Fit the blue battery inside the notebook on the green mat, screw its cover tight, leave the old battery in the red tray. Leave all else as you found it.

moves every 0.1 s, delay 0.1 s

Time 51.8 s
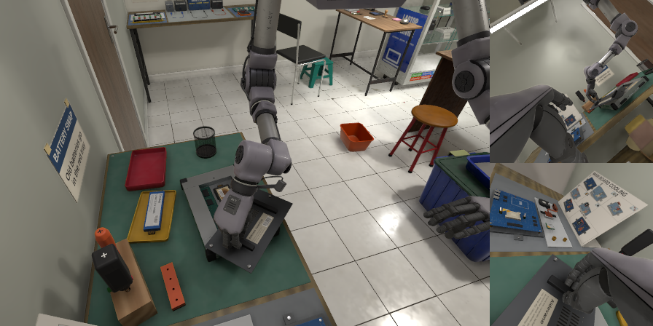C541 R492651348504600504444505417008t515536625i522559625m505559625r488542556l472539551e508589447 L610630345432573492573568509096t515512623i526395624m505394625r484394622l460398603e643571413

R503500483500519500500t506531485r500501499l500501499
R503499483500519500500
R503499483500519500500
R503499482500518501500
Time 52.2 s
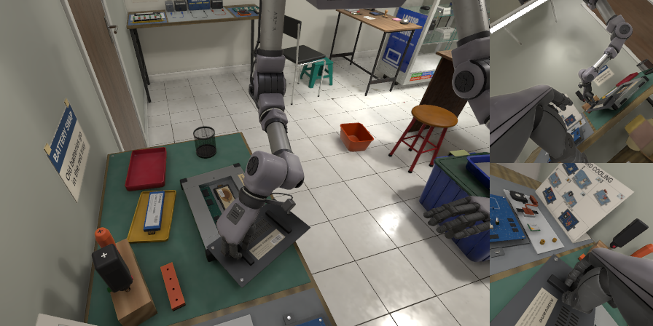C541 R493651340505600502424505436008t516536625i522559625m505558625r488543556l472540550e514588436 L609630345432573492573568509096t515512623i526395624m505394625r484394622l460398603e643571413

R503500484500518500500
R503500485500517500500
R502502487501513500500
R501507491501508500500
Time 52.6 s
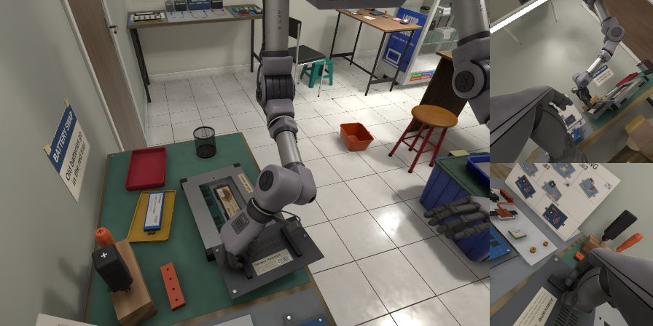C541 R494651334505600501410505456008t516536625i522559625m505558625r488543555l472540550e518585425 L610630345432573492573568509096t515512623i526395624m505394625r484394622l460398603e643571413

R500509497500504500500
R500505500t503532485m500486493
hold
R501499499500500499500
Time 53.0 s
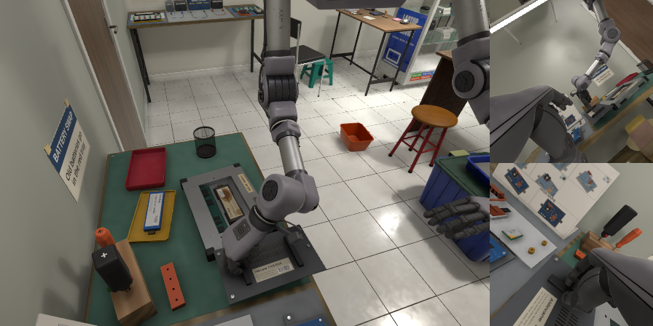C541 R494654333504600501409504459008t515536625i522559625m505558625r488543555l472540550e518585422 L609630345432573492573568509096t515512623i526395624m505394625r484394622l460398603e643571413

hold
R500500500
R499502500500499499500
R499506500500497498500
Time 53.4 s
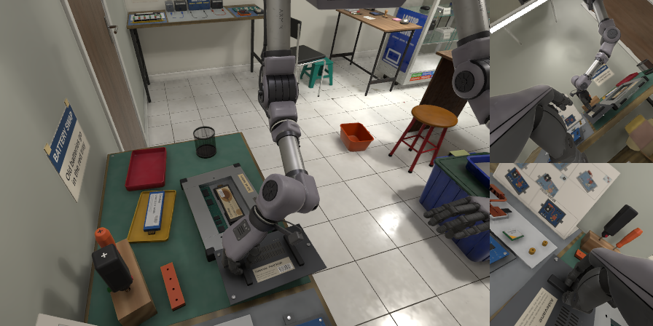C541 R494654333506600501409505459008t515536625i522559625m505558625r488543555l472540550e518585422 L610630345432573492573568509096t515512623i526395624m505394625r484394622l460398603e643571413

R499512501499496498500
R499517501
R500519501500499499500
R500517499
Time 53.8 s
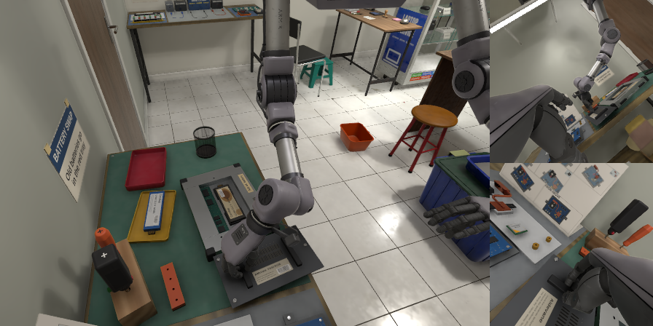C541 R494661333507600500411507455008t515536625i522559625m505558625r488543555l472540550e517584421 L609630345432573492573568509096t515512623i526395624m505394625r484394622l460398603e643571413

R499514499
R499510499
R500506500
hold
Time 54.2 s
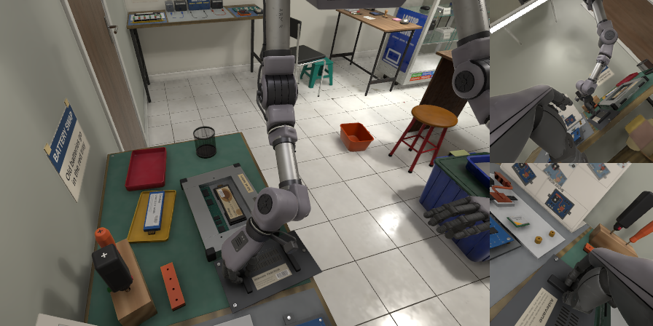C541 R494665333507600500411507455008t515536625i522559625m505558625r488543555l472540550e517583419 L609630345432573492573568509096t515512623i526395624m505394625r484394622l460398603e643571413

hold
R500501500t502525490i499488496m500489495
R500500500t501509498i500496499m500496499
Rt500499500i500501500m500501500
R500500500
Ri500501500m500501500
R500499500t500500499i500501500m500501500
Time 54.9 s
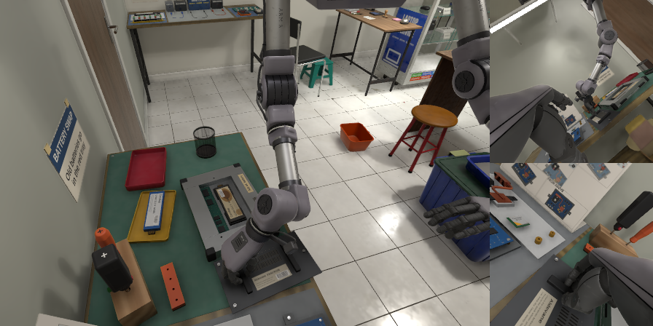C541 R494665333508600500411507455012t515533625i522560625m505560625r488543555l472540550e517583419 L609630345432573492573568509096t515512623i526395624m505394625r484394622l460398603e643571413

Rt500498499i500504500m500503500
R500497500t500493499i501507500m500507500r500499503l500499503
R500490500t500490500i501509500m500509500r500497506l501498505
R500482501t500490500i501510500m500511500r500497507l501497506
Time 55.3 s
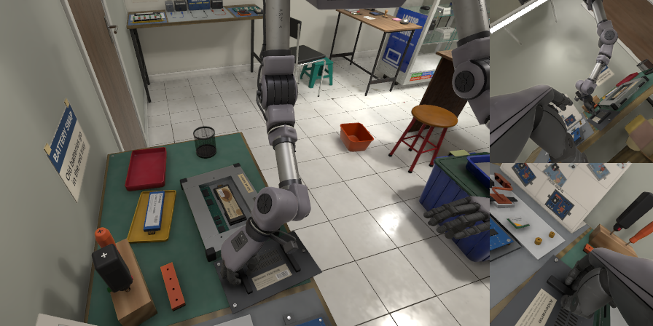C541 R494663333508600500411507455025t515527624i522567625m505567625r488542558l473539553e517584420 L609630345432573492573568509096t515512623i526395624m505394625r484394622l460398603e643571413

R500470505499500501500t500490500i501511500m500511500r500499506l500499505
R499463512498501502500t500490500i501511500m500511500r500500504l500500504
R497472530494501504500t500489500i501511500m500511500r500500503
R495486547491501506500t500493500i501506500m500506500
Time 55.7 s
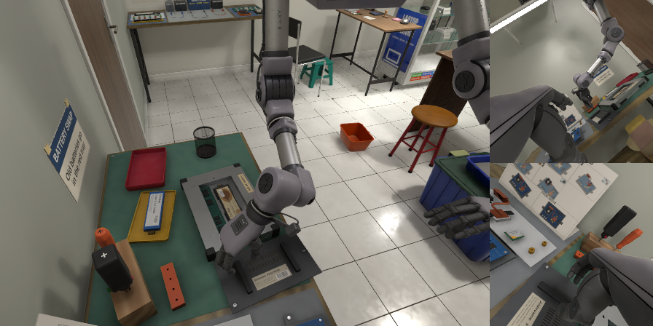C541 R493650338504600496410502456052t515515624i524581625m505581625r489540565l473538559e517588432 L609630344432573492573568508096t515512623i526395624m505394625r484394622l460398603e643571413

R494495558490502506500i500502500
R494496557489502507500
R493496557489501507500i500499500
R494497559489501507500
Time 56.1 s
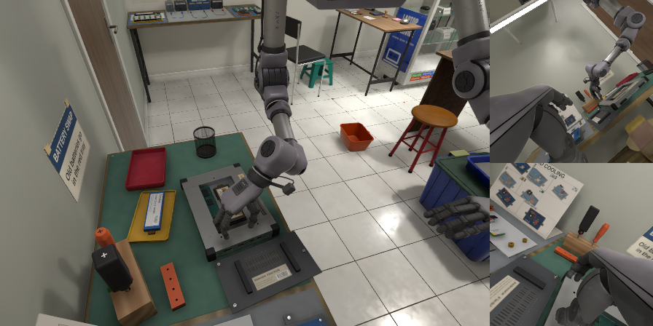C541 R490647362494598480410487459057t515511624i524583625m505583625r489540566l473538559e516589462 L610630344432573492573568508096t515512623i526395624m505394625r484394622l460398603e643571413

R494497559489502507500
R494497556489502507500
R494497554489501507500
R495497549490501507500
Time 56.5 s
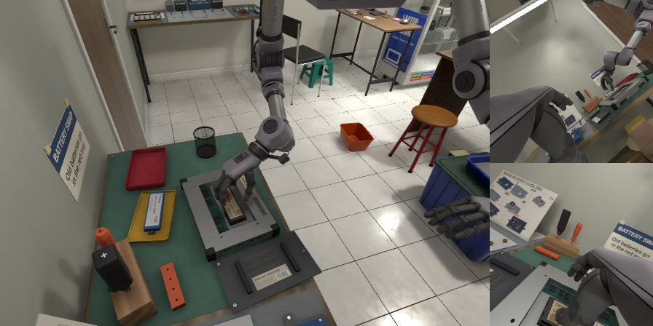C541 R487645385484593466411471464057t515511624i524583625m505583625r489540566l473538559e515582487 L610630345432573493573568509096t515512623i526395624m505394625r484394622l460398603e643571413

R496498539492501505500
R497500526495500503500
R498500513
hold
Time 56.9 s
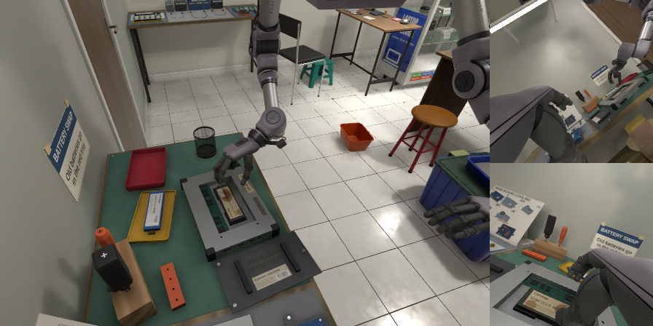C541 R485644397478588459413464467057t515511624i524583625m505583625r489540566l473538559e513576497 L609630345432573492573568509096t515512623i526395624m505394625r484394622l460398603e643571413

hold
hold
R499503499502501499500m500499500
R498505497506501497500
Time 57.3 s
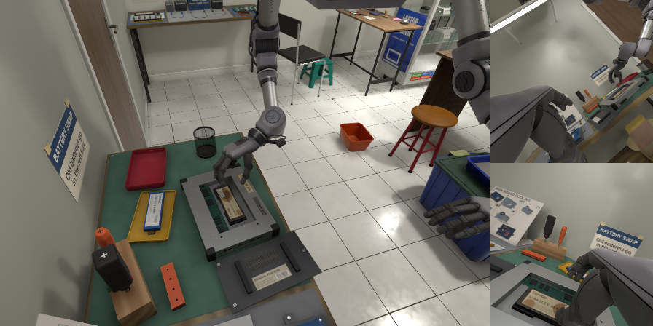C541 R485645397479589460412465467057t515511624i524583625m505583625r489540566l473538559e513577497 L609630345432573492573568509096t515512623i526395624m505394625r484394622l460398603e643571413

R497508493510500495500
R496511491514500493500
R495513490517500492500
R495513489517500491500
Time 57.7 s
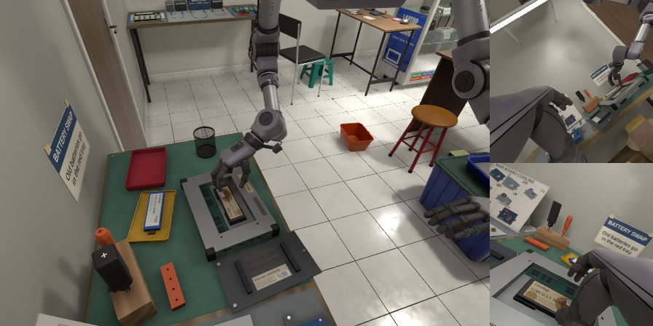C541 R484650394488597477410480462057t515511624i524583625m505582625r489540566l473538559e512580491 L609630345432573492573568509096t515512623i526395624m505394625r484394622l460398603e643571413

R495513489517500491500
R496513491515500493500
R498516494511500495500
R499518497506500497500
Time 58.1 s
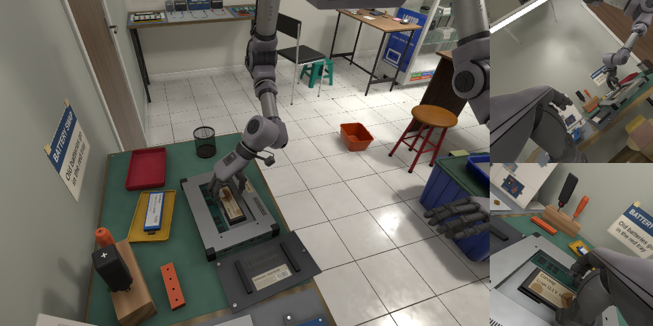C541 R483656391499600498408498460057t515511624i524583625m505582625r489540566l473538559e509584481 L609630344432573492573568509096t515512623i526395624m505394625r484394622l460398603e643571413

R499517499
R499515500
R500509500
hold
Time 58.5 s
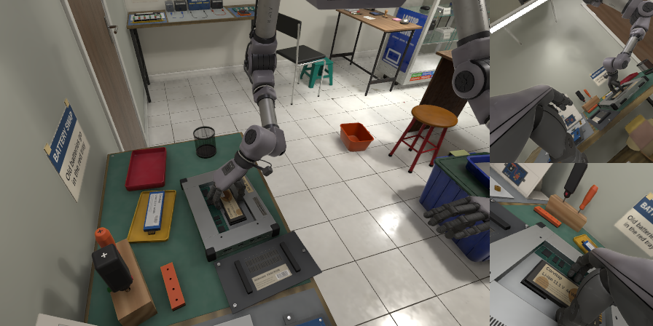C541 R482662391500600500408500460057t515511624i524583625m505582625r489540566l473538559e509585478 L609630345432573492573568509096t515512623i526395624m505394625r484394622l460398603e643571413

hold
R500500501t500502500i500498500m500498500
Rt500505500i500495500m500495500
Rt500505500m500495500
Rt500505500i500495500m500495500
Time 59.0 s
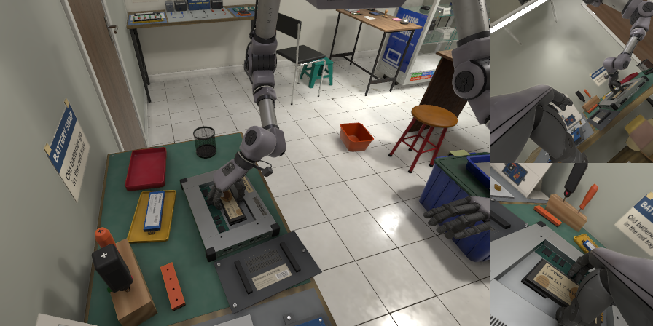C541 R483662391500600500408500460051t515514624i523580625m505579625r489540566l473538559e509585478 L609630345432573492573568509096t515512623i526395624m505394625r484394622l460398603e643571413

Rt500504500i500495500m500495500
Rt500504500i500495500m500500499
Rt500506499i500497499m500497499
Rt501519496i499492498m500491497r500500498l500500498
Rt502531492i499485497m500485496r500500497
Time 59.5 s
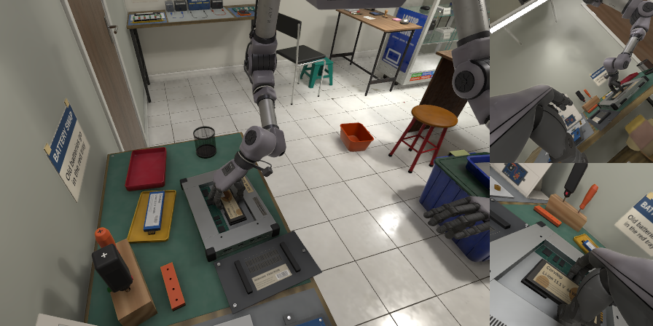C541 R483662391500600500408500460044t515518624i523576625m505576625r489540565l473538559e509585478 L609630345432573492573568509096t515512623i526395624m505394625r484394622l460398603e643571413

Rt503533490i499483496m500483495r500500497l500500498
Rt503533490i499482496m500482495r500500497l500500498
Rr500500497l500500498
Rr500500497l500500498
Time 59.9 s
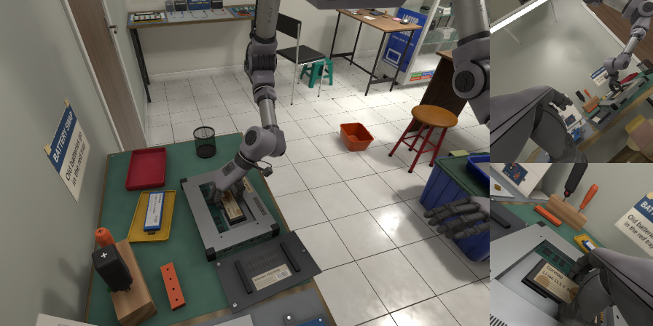C541 R483662391500600500408500460042t515519624i523576625m505576625r489540561l473538556e509585478 L609630345432573492573568509096t515512623i526395624m505394625r484394622l460398603e643571413

Rr500501497l500500498
hold
R500499500r500501497l500501498
R500495500
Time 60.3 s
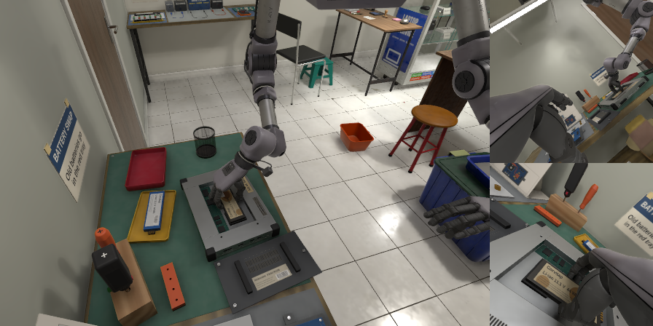C541 R483662391500600500408500460042t515519624i523576625m505576625r488541558l473538554e509585478 L609630345432573492573568509096t515512623i526395624m505394625r484394622l460398603e643571413

R500489500
R500482500r500501499l500501498
R499480501
R491480505500501500500
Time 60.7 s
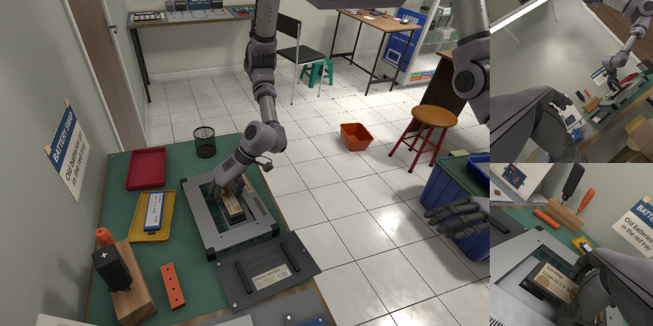C541 R483656391500600500408500460042t515519624i523576625m505576625r488542556l472540551e508584480 L610630345432573492573568509096t515512623i526395624m505394625r484394622l460398603e643571413

R480483511500502500500
R467491518500503500500
R458498524501503500500
R453500527501504500500
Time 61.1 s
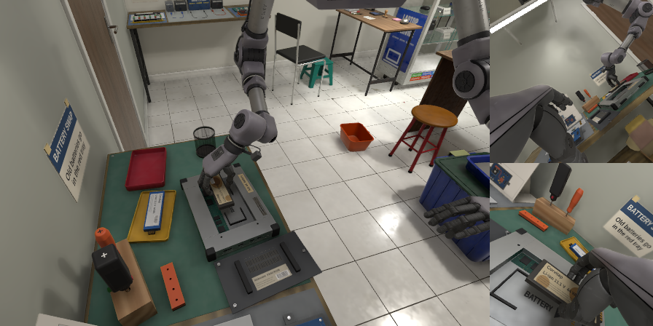C541 R470652398500600500407500463042t515519624i523576625m505576625r488542556l472540551e495580486 L610630345432573492573568509096t515512623i526395624m505394625r484394622l460398603e643571413

R451501528500504501500
R453501527500504501500
R453501527500504500500
R451501528500504500500
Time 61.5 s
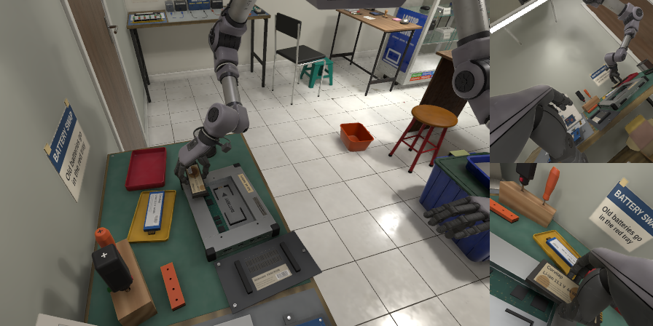C541 R449652411500600500405500469042t515519624i523576625m505576625r488542556l472540551e473567492 L610630345432573492573568509096t515512623i526395624m505394625r484394622l460398603e643571413

R453500527500504500500
R453501528500504501500
R452501528500504501500
R452501527500504500500t504533490r500501500l500501500
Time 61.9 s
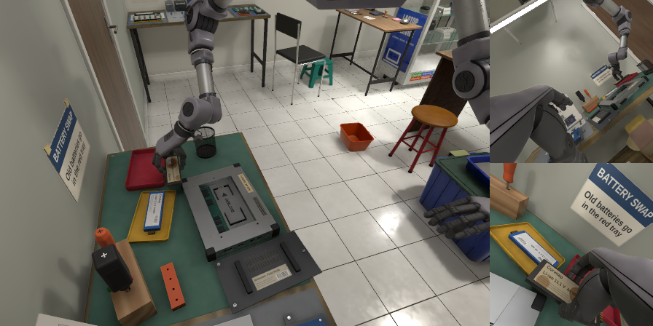C541 R429653422500600500403500475042t515519624i523576625m505576625r488542556l472540551e457552492 L609630345432573492573568509096t515512623i526395624m505394625r484394622l460398603e643571413

R453501527500504500500
R455503526500503501500
R460507524500503501500
R476512514500502500500
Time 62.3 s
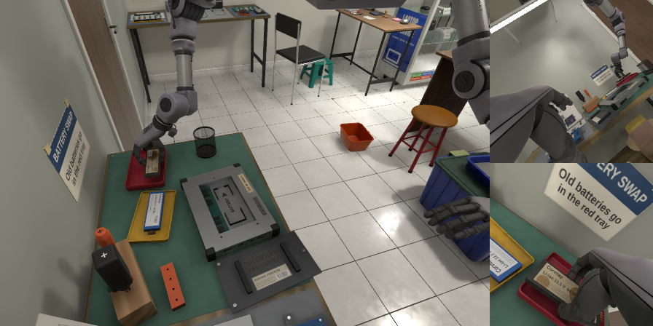C541 R410655433500600499402499480042t515519624i523576625m505576625r488543556l472541551e450545490 L609630345432573492573568509096t515512623i526395624m505394625r484394622l460398603e643571413

R489515506
R498510501
hold
hold
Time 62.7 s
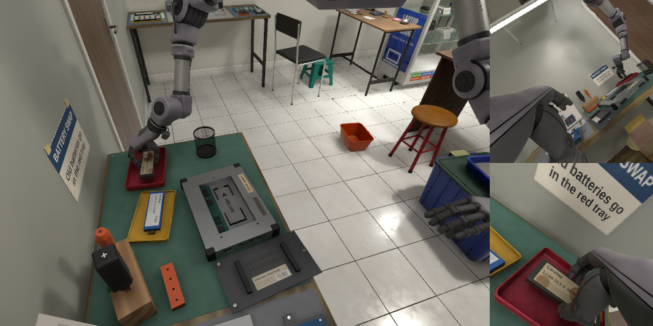C541 R407659435500600499402500480042t515519624i523576625m505576625r488543556l472541551e452549489 L610630345432573492573568509096t515512623i526395624m505394625r484394622l460398603e643571413

hold
R501505500501500500500
R500511500
R500514500501500500500
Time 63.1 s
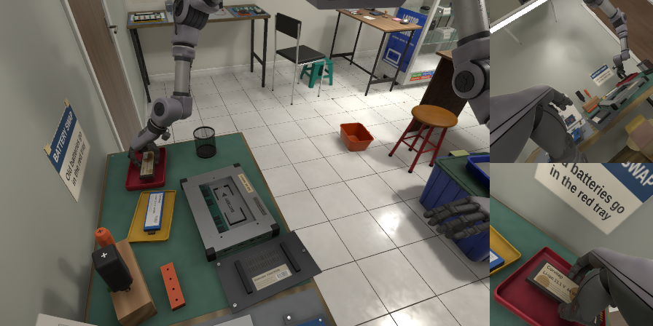C541 R407661435500600500402500480042t515519624i523576625m505576625r488543556l472541551e454552489 L609630345432573492573568509096t515512623i526395624m505394625r484394622l460398603e643571413

R500513500501500500500
R500510500
R501507500
R500503500
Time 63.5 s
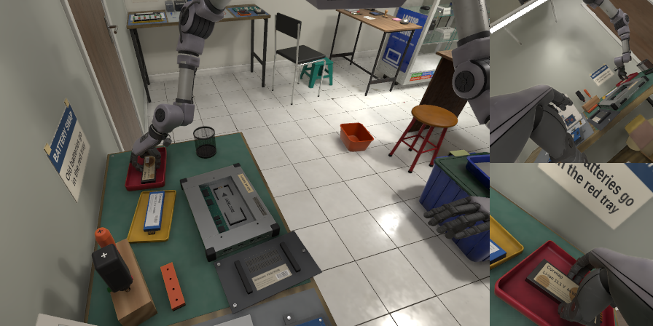C541 R407666435500600501402500480042t515519624i523576625m505576625r488543556l472541551e457557487 L610630345432573492573568509096t515512623i526395624m505394625r484394622l460398603e643571413

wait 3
R501501500t502518497i499491499m500491498
R501500500t500499500i500499500m500499500
Ri500501500m500501500
hold
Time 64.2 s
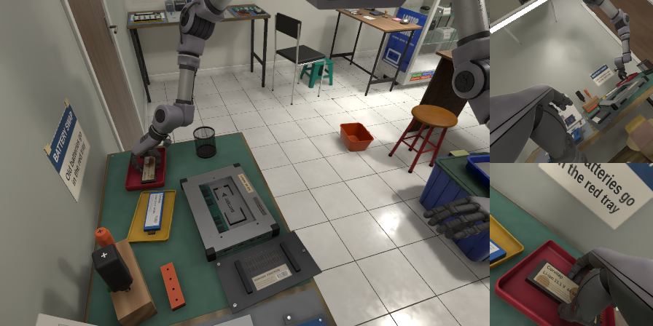C541 R407665435500600501402500480045t515516625i523576625m505576625r488543556l472541551e457557487 L609630345432573492573568509096t515512623i526395624m505394625r484394622l460398603e643571413

R500500500t500501500i500501500m500501500
R500499500t500500499i500501500m500501500
Rt500496500i500505500m500505500
R500497500t500493500i501506500m500507500r500498504l500498504
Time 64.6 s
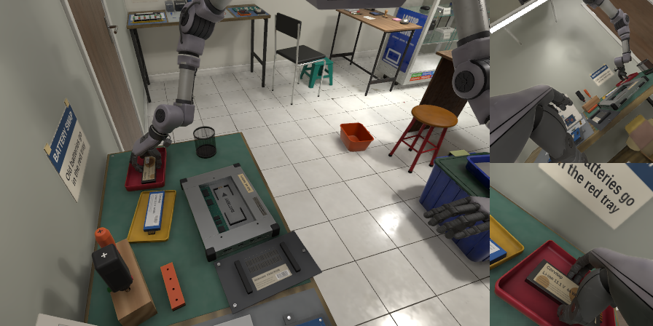C541 R407665435500600501402500480049t515515624i523579625m505579625r488543556l472541551e457556488 L609630345432573492573568509096t515512623i526395624m505394625r484394622l460398603e643571413

R500490500t500495500m500504500r500499505l500499504
R500483499500500501500t500499500i500501500r500499505l500499504
R502473494500501502500i500499500m500499500r500499505l500499504
R507467486499501504500t500499500i500501500m500501500r500499505l500499504
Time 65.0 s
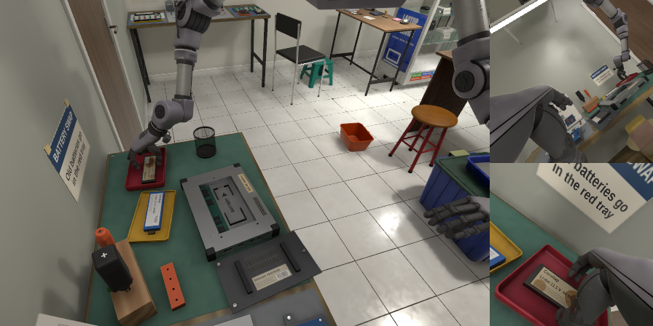C541 R408658434498600501402498481057t515511624i524583625m505583625r488541562l473539556e452549489 L610631345432573492573568509096t515512623i526395624m505394625r484394622l460398603e643571413

R515475472498501508500r500499504l500499503
R523488459498501512500
R528496452497502514500
R528497451497502514500
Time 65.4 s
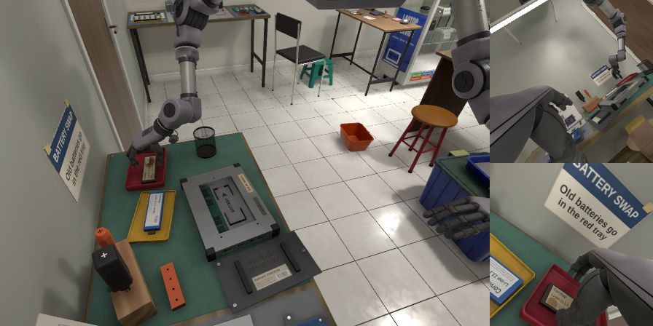C541 R414651421486599499403486482059t515510624i524584625m505584625r489540566l473538559e453551488 L609630345432573492573568509096t515512623i526395624m505394625r484394622l460398603e643571413

R526497451497502515500
R525497452497502514500
R525498453497502513500
R523498458498502512500
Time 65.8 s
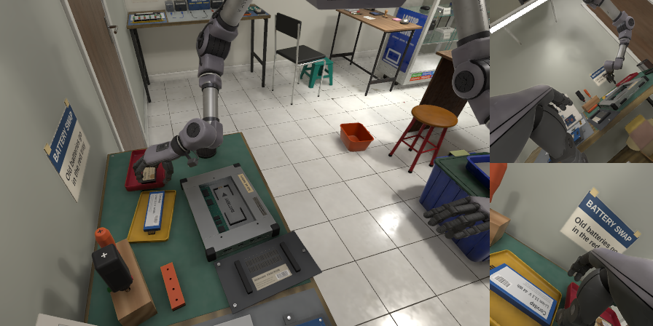C541 R425649398463593495408463487060t515510624i524584625m505584625r489540566l473538559e474576476 L610630345432573492573568509096t515512623i526395624m505394625r484394622l460398603e643571413

R517498469498501510500
R511499480499500507500
R505500490499500503500
hold
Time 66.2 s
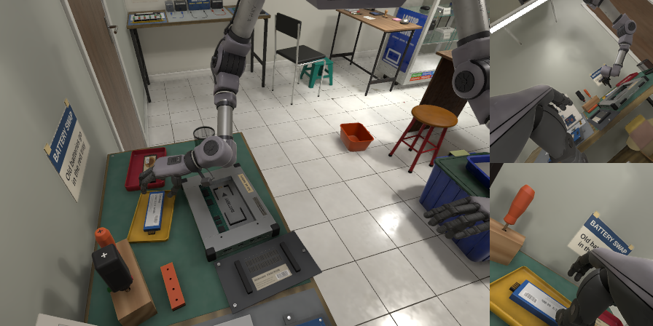C541 R430648388453588494412453489060t515510624i524584625m505584625r489540566l473538559e483582467 L610630345432573492573568509096t515512623i526395624m505394625r484394622l460398603e643571413

hold
R499500501500500500500
R500500500
hold
R499501500500500498500i500499500m500499500
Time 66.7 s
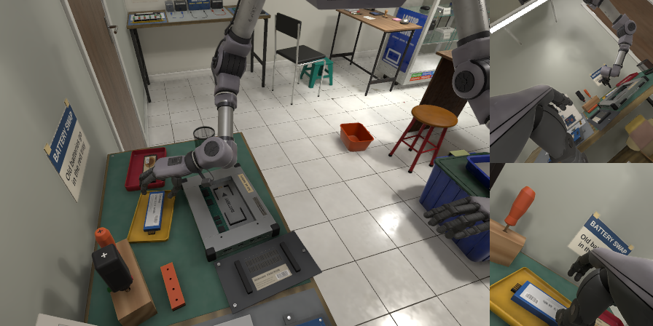C541 R430648388453588494412453489060t515510624i524584625m505584625r489540566l473538559e483582467 L609630345432573492573568509096t515512623i526395624m505394625r484394622l460398603e643571413

R497503500501500496500
R494506499501500491500
R492509498502500486500t500501500
R490511498502500483500
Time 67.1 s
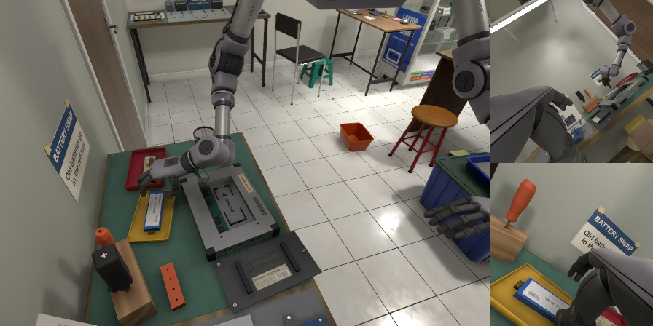C541 R429651388465593496407465489059t515510624i524583625m505583625r489540566l473538559e479580466 L610630345432573492573568509096t515512623i526395624m505394625r484394622l460398603e643571413

R489513497503500481500
R489513498503500481500
R489512497503500482500
R492514498502500486500
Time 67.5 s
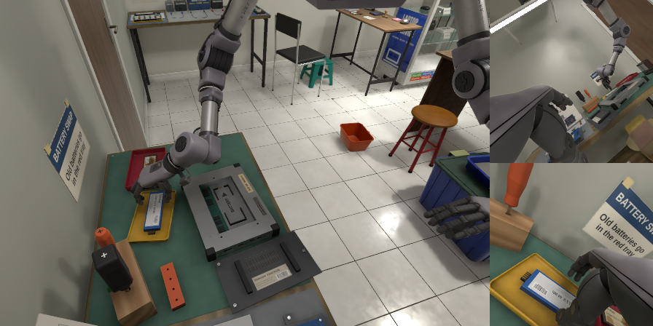C541 R425657387491600499401491488058t515510624i524583625m505583625r489540566l473538559e470576463 L609630345432573492573568509096t515512623i526395624m505394625r484394622l460398603e643571413

R496516499501500491500
R499518500
R500517500500500499500
R500513500
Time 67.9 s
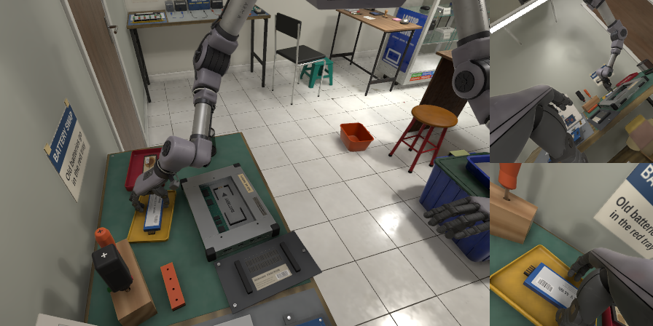C541 R424663387500600500401500488058t515510624i524583625m505583625r489540566l473538559e470577460 L609630345432573492573568509096t515512623i526395624m505394625r484394622l460398603e643571413

hold
hold
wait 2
Rt500504500i500496500m500497500
Rt500505500i499495500m500495500
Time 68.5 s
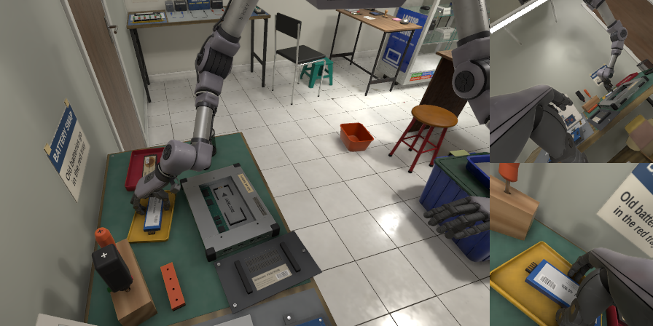C541 R424666387500600500401500488058t515510624i524583625m505583625r489540566l473538559e472578458 L609630345432573492573568509096t515512623i526395624m505394625r484394622l460398603e643571413

Rt500505500i500495500m500495500
Rt500504500i500495500m500495500
Rt500504500i500495500m500495500
Rt500504500m500495500
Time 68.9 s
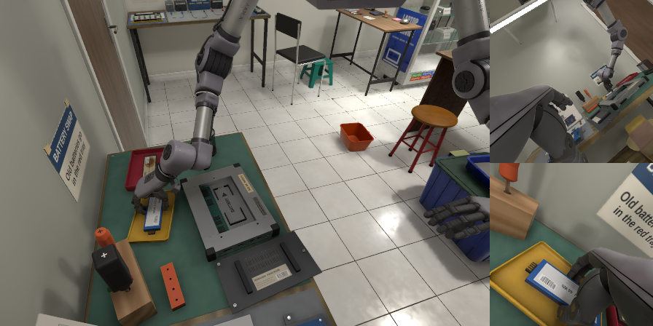C541 R424666387500600500401500488047t515516624i523577625m505577625r489540566l473538559e472578458 L609630345432573492573568509096t515512623i526395624m505394625r484394622l460398603e643571413

Rt501506499i500498500m500498499
Rt502520497i499492499m500492498r500500498l500500498
Rt503532492i499486497m500487495r500500497
Rt503533491i499484497m500484495l500500497
R500500500t503534490i499481496m500482495r500500497
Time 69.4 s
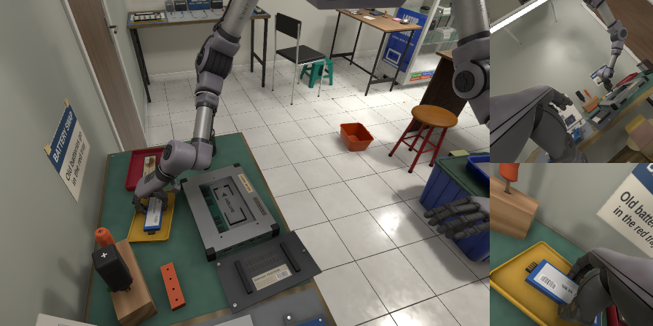C541 R424666387500600500401500488042t515518624i523576625m505576625r489540563l473538557e472578458 L609630345432573492573568509096t515512623i526395624m505394625r484394622l460398603e643571413

Rr500500497l500500498
Rl500500498
Rt504534489r500500497l500500498
hold
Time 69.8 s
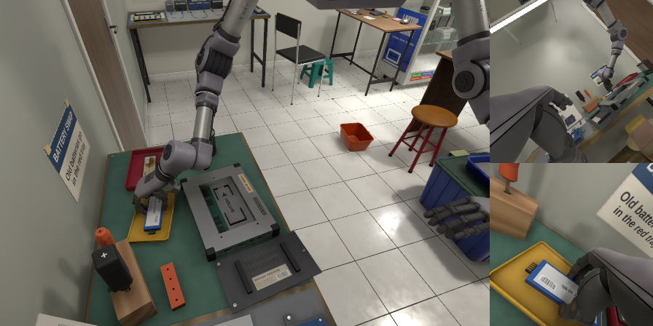C541 R424666387500600500401500488042t514518624i523575625m505575625r489540560l473538554e472578458 L609630345432573492573568509096t515512623i526395624m505394625r484394622l460398603e643571413

R500497500r500501497l500501498
R500491500
R499481500
R499472499m500482494r500501499l500501499
